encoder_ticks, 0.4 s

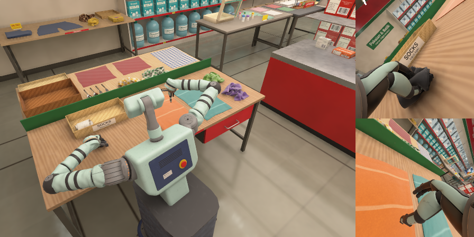R joints 115 103 -95 116 -141 94 -121, 535 -435 902, 0 0 -100, 70 -72 0, 59, tips 13 3 104, 18 75 106, 3 75 106. L joints 62 67 -51 120 53 -63 70, 574 155 772, 21 -9 -97, -89 40 -23, 9, tips 13 -31 103, 18 -52 105, 3 -54 105. Torso joints 111. Base. Camera -509 396 1814, 58 -50 -64, -65 -76 0
3356,3222,967,3368,447,3115,670,59,13,3,104,18,75,106,3,75,106,2755,2807,1470,3417,2654,1330,2840,9,13,-31,103,18,-52,105,3,-54,105,111,0,0,2048

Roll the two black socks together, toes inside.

3357,3222,968,3368,447,3117,669,60,13,3,104,18,76,106,3,75,106,2756,2812,1469,3440,2668,1289,2873,0,17,-57,90,17,-31,96,4,-43,101,110,0,0,2048
